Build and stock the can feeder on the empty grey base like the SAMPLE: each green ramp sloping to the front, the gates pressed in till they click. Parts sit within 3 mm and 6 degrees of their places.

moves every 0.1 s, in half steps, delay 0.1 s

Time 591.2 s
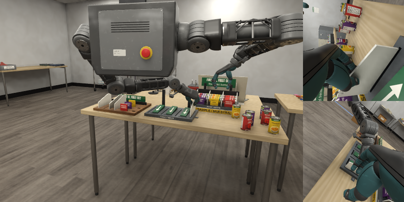C514 R602548536501600499406501535048t515515624i521579626m504579625r487579622e627479445 L571583575530574560409503541000t515460623i524447625m506447625r490457556e448545539

L501510502e499490513
L501512497e498494508
L498506497
L500508496
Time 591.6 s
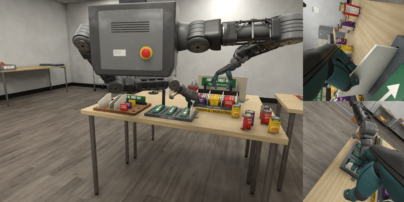C514 R602548536501600499406501535048t515515624i521579626m504579625r487579622e627479445 L571585575530574560409503541000t515460623i524447625m506447625r490457556e447544541

L501510497498500501500e501494506
L501510502496500500500e503488512
L501508506494502501500e502484515
L501510506494502501500e504486514
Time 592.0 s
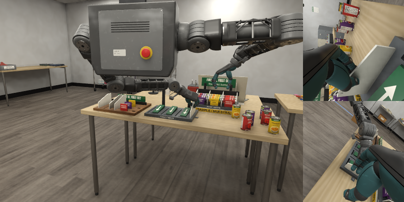C514 R602548536501600499406501535048t515515624i521579626m504579625r487579622e627479445 L571587575530575559409504541000t515460623i524447625m506447625r490457556e447543542

L502508503e505488511
hold
hold
hold
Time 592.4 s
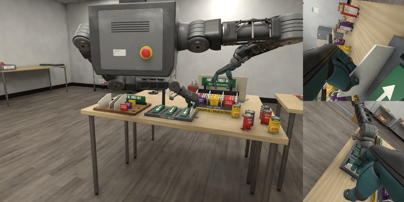C514 R602548536501600499406501535048t515515624i521579626m504579625r487579622e627479445 L571588575530577557409504542000t515460623i524447625m506447625r490457556e448540544

Lt503476489i497513494m499513493
Lt500498499i500501499m500501499
Lt500502500i500498500m500498500
Lt500503500i500497500m500497500
Li499498500m500498500
hold
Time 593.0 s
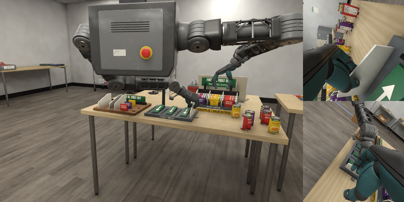C514 R602548536501600499406501535048t515515624i521579626m504579625r487579622e627479445 L571588575530577557409504542004t515463624i525444625m507444625r490457556e448541544

Li500499500m499499500r500501502
Li500499500r500501505
Li500499500m500499500r500501505
Lt500501501r500501506
Lt500506501i500494501m500494501r500501505
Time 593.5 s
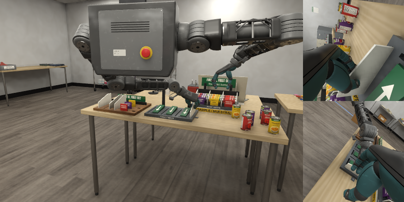C514 R602548536501600499406501535048t515515624i521579626m504579625r487579622e627479445 L571589575530577557409504542006t515464623i524443625m506443625r490458560e448541544

Lr500501504
Li500496500m500496500
hold
hold
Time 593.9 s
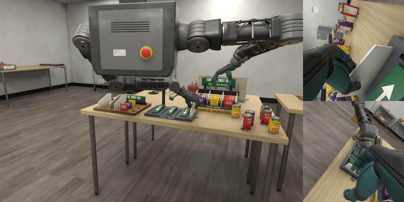C514 R602548536501600499406501535048t515515624i521579626m504579625r487579622e627479445 L571588575530577557409504542018t515470624i524437625m506437625r490460566e448541544

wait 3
L500462500
L495428503498500501500t500501500i500499500m500499500
L465424515495500503500
L428454528490500506500i500499500m500499500
